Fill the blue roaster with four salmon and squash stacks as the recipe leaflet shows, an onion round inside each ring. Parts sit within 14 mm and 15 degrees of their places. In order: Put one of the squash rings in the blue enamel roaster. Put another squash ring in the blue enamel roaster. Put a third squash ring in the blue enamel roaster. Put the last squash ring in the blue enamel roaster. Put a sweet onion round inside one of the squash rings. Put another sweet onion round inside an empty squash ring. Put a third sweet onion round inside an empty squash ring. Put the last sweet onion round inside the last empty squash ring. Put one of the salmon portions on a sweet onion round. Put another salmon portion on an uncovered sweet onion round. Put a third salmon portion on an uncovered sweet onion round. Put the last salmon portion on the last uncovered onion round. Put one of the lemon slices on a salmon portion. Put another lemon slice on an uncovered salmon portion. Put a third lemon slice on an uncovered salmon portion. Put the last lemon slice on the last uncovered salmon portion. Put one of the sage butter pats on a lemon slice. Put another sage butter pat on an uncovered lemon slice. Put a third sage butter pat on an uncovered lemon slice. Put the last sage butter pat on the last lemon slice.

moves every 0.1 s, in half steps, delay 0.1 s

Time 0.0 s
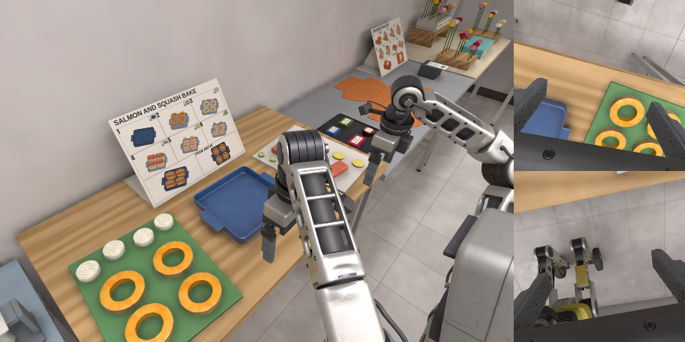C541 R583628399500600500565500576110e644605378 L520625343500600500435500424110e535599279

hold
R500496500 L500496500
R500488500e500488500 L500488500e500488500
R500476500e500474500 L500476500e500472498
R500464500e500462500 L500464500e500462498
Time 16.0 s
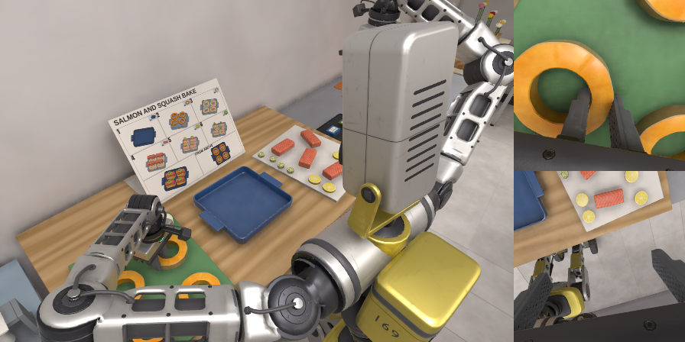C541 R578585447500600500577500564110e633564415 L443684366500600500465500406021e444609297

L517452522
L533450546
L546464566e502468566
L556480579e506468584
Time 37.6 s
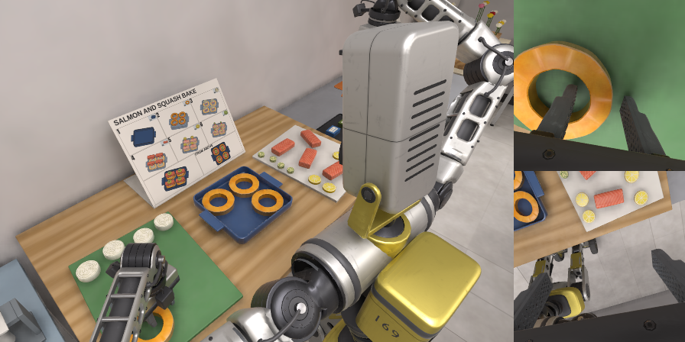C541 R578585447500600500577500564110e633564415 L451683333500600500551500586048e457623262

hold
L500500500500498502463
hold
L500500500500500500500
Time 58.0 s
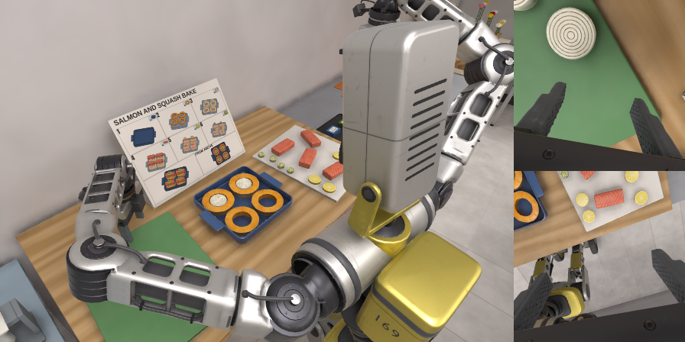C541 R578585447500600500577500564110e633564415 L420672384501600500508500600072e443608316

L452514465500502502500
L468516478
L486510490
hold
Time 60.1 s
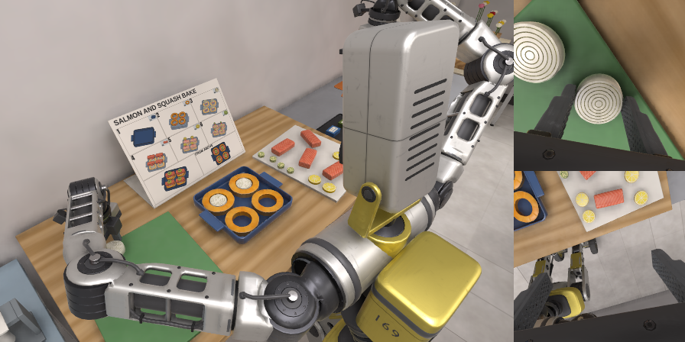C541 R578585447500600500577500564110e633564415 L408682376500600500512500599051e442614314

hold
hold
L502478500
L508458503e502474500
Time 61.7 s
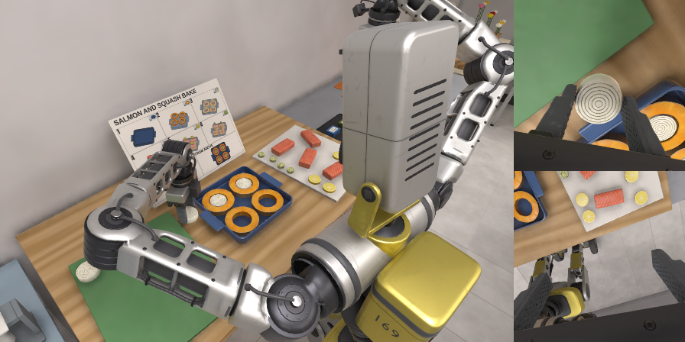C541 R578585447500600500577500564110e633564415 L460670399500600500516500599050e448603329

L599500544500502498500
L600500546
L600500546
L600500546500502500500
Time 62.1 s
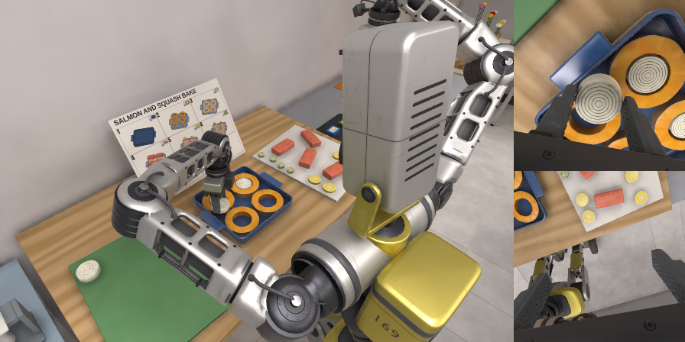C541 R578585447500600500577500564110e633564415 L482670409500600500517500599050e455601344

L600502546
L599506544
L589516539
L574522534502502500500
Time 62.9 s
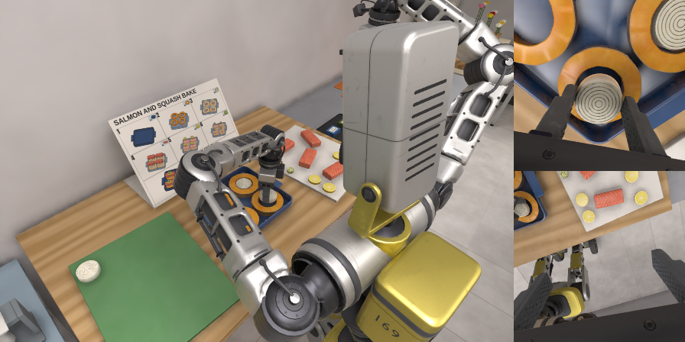C541 R578585447500600500577500564110e633564415 L515676424500600500518500598050e475605367

hold
hold
L498502500
L496506499
L496516499
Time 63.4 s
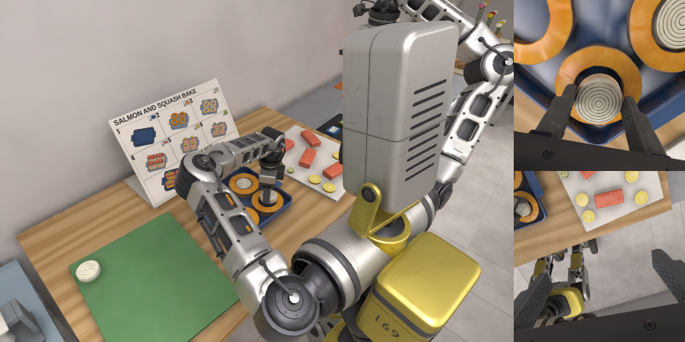C541 R578585447500600500577500564110e633564415 L516677425500600500518500598050e475606367

L498524500
L500518500
L500508500500500500512
L500504500
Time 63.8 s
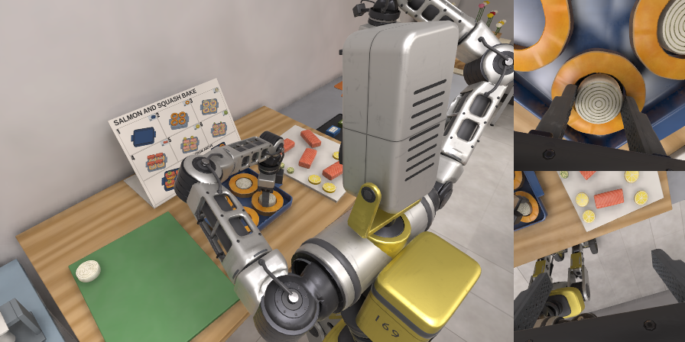C541 R578585447500600500577500564110e633564415 L515681425500600500518500598050e475608368

hold
hold
L500496498
L495480497
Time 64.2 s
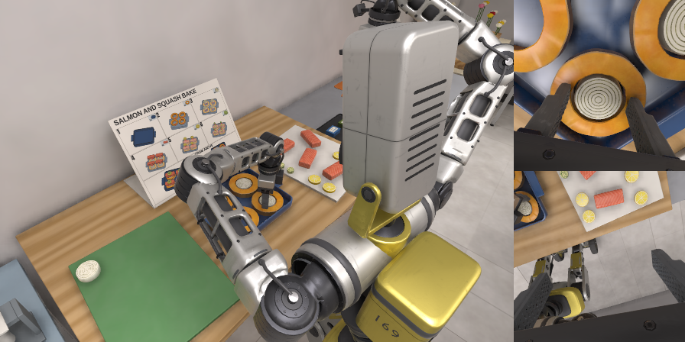C541 R578585447500600500577500564110e633564415 L515682425500600500518500598062e475608368

L487462494
L458458478e469466468
L429462460
L412476450
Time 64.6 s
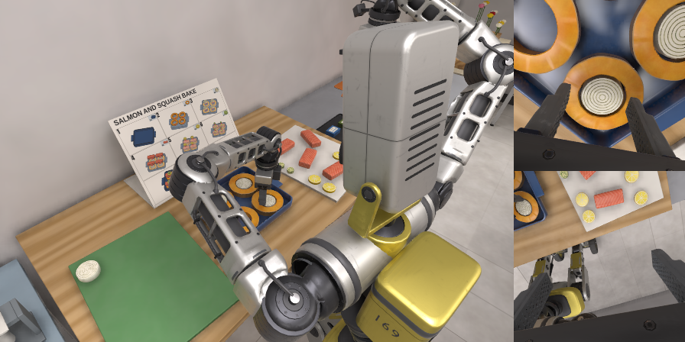C541 R578585447500600500577500564110e633564415 L511675422500600500518500598062e472604364

L405488447500500500510
L405496445
L405498445
L403500448
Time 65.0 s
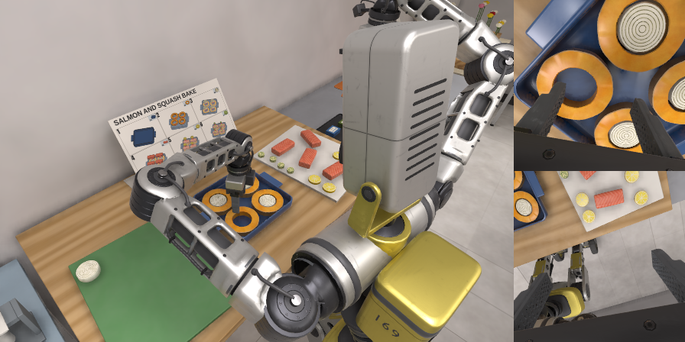C541 R578585447500600500577500564110e633564415 L493672412500600501518499598072e458601348

L403500448
L403500446
L405500445
L405500445
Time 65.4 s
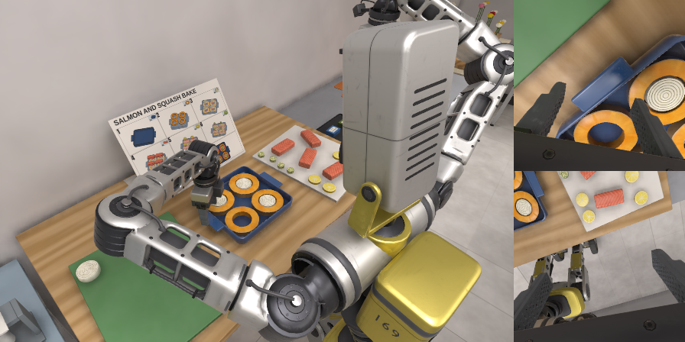C541 R578585447500600500577500564110e633564415 L469671399500600501518499598072e448602331

L403500448
L403502448e489504437
L403502446
L403500446
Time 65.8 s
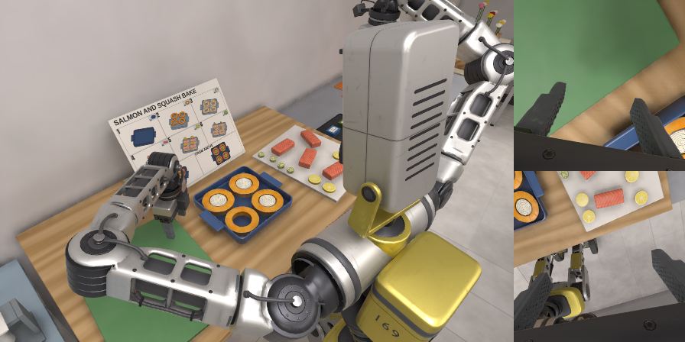C541 R578585447500600500577500564110e633564415 L451671389500600500518500598072e444605316

L405500445
L405500447
L403500448
L403500448
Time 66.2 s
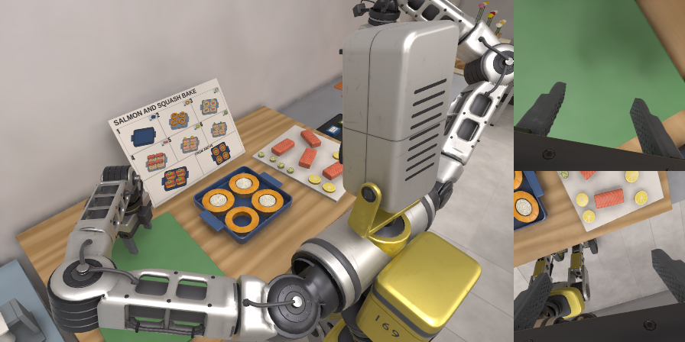C541 R578585447500600500577500564110e633564415 L427672375500600500518500598072e443608305

L405502447
L414506450
L425510457e498504502
L445514470
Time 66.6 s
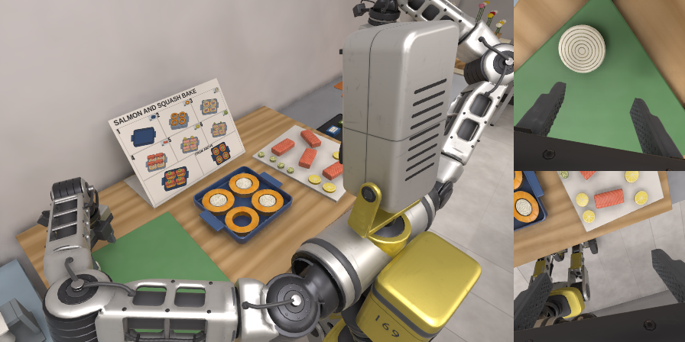C541 R578585447500600500577500564110e633564415 L407672363501600500518500598072e443610301

L465516483
L485512492
hold
L500500500
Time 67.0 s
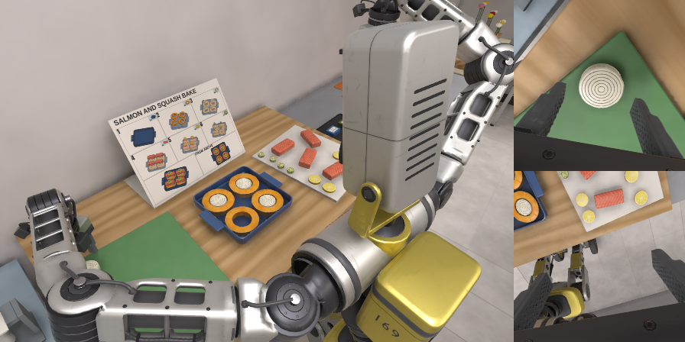C541 R578585447500600500577500564110e633564415 L398675359500600500518500598072e443611303

hold
L500502500
L498512502
L497522505
L497526505
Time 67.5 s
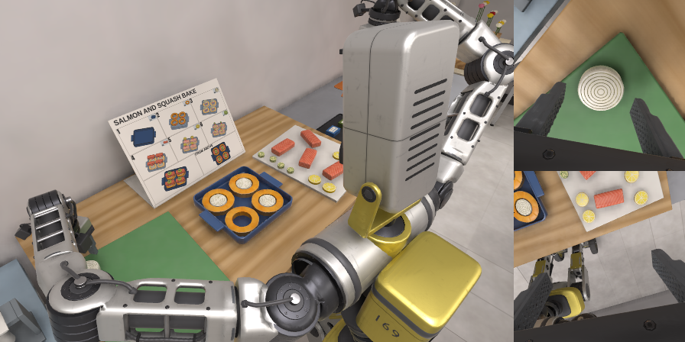C541 R578585447500600500577500564110e633564415 L398676359500600500518500598072e442612303

L500524502500500500490
L502518500
L500510500500500500494
L500504500500498500500
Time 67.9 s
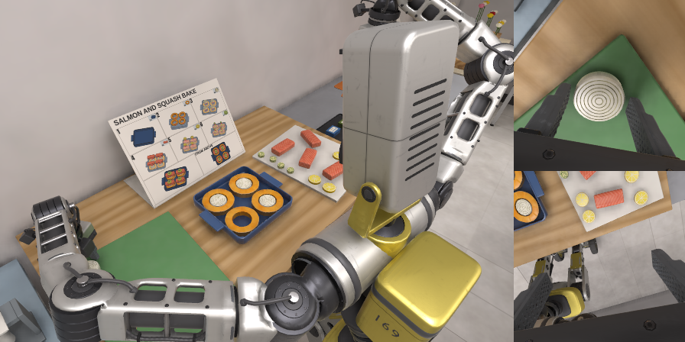C541 R578585447500600500577500564110e633564415 L398681359500600500518500598056e442614304

L500502500500498500497
L500500500500498500500
L500500500500496500496
hold
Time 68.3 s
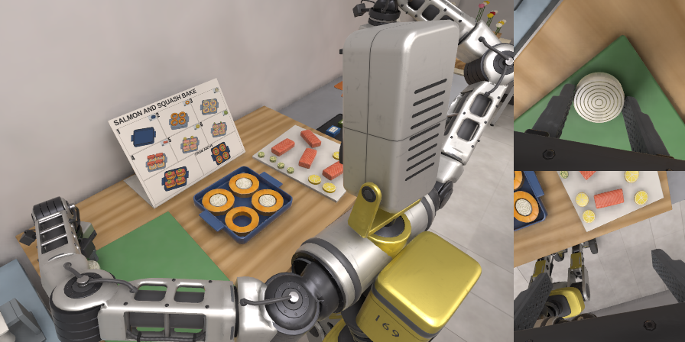C541 R578585447500600500577500564110e633564415 L398682359500600500517500599054e442614304

L500500500500498500500
L500500500500498500500
L500500500500496500500
hold
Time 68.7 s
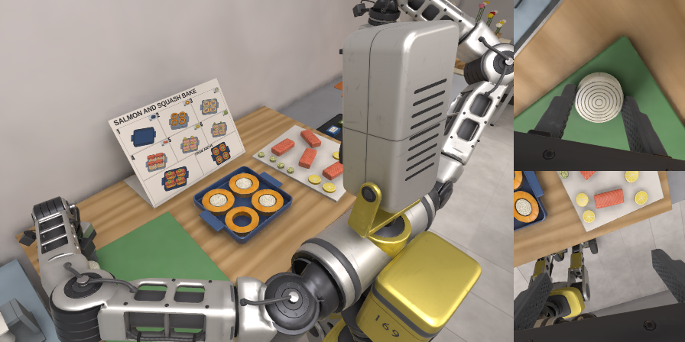C541 R578585447500600500577500564110e633564415 L398682359500600500514500599051e442614304

hold
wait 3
L502478500
L508458503
L537448517
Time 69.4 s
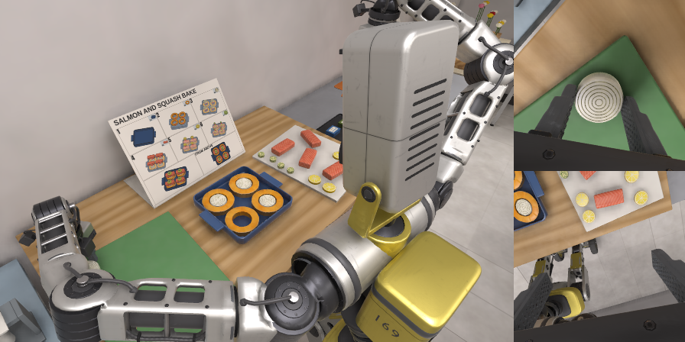C541 R578585447500600500577500564110e633564415 L398680359500600500513500599051e442613304

L567454532500502500500
L587468542
L598484544e502482502
L602492548e502482512
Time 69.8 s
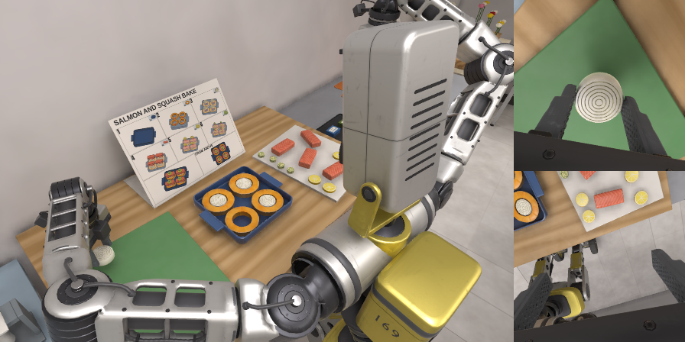C541 R578585447500600500577500564110e633564415 L411671365500600500514500599051e443609301

L602498548500502498500e501486520
L602500546
L602500548
L602500548500502500500
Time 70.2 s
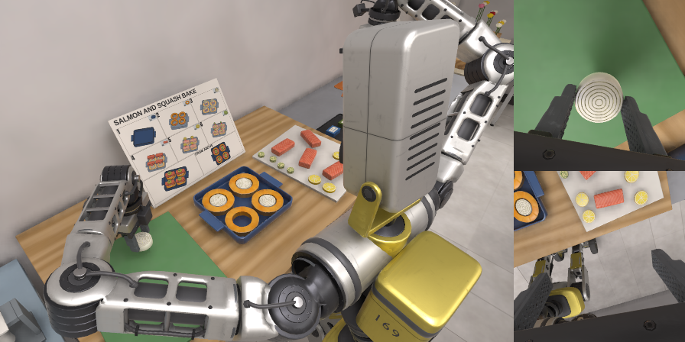C541 R578585447500600500577500564110e633564415 L433670376500600500515500599051e443606305

L602500548
L602500546e510480557
L602500546
L602500548
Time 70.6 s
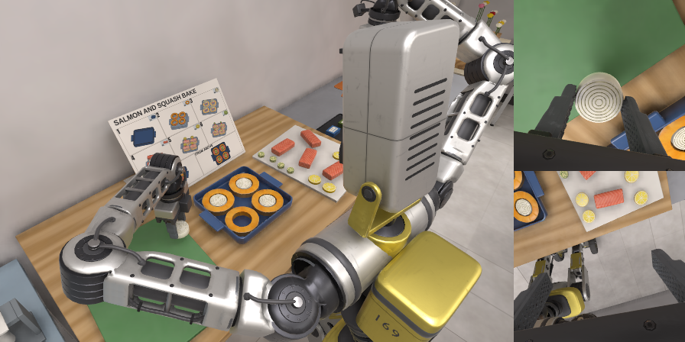C541 R578585447500600500577500564110e633564415 L456670386499600500516500599051e445603316

L602500548500502498500
L600502548
L600508546502502500500
L591516541
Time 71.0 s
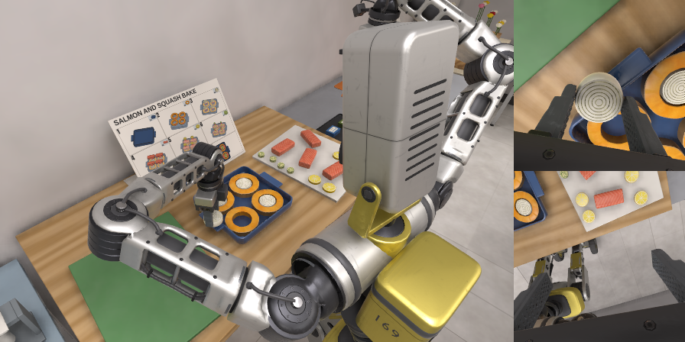C541 R578585447500600500577500564110e633564415 L478670397500600499517501599051e449600332

L576522535
L552528525
L528528512
L509518505
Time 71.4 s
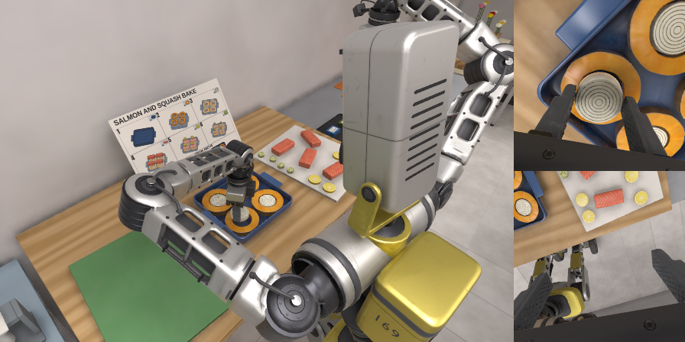C541 R578585447500600500577500564110e633564415 L495675404500600500517500598051e456602346

hold
hold
hold
hold
L500514498500502500500
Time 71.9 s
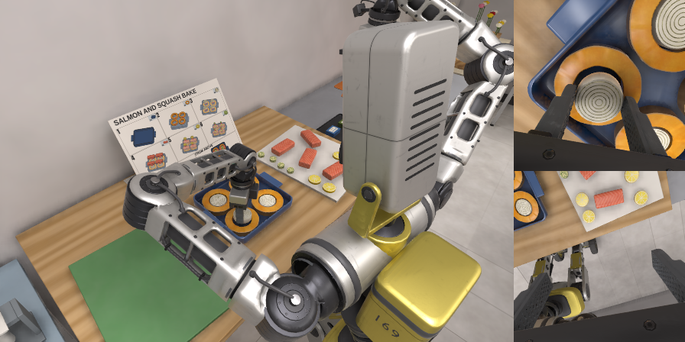C541 R578585447500600500577500564110e633564415 L496677405500600500517500598051e456603347

L498528498e501506504
L498524498
L500510500500500500511
hold
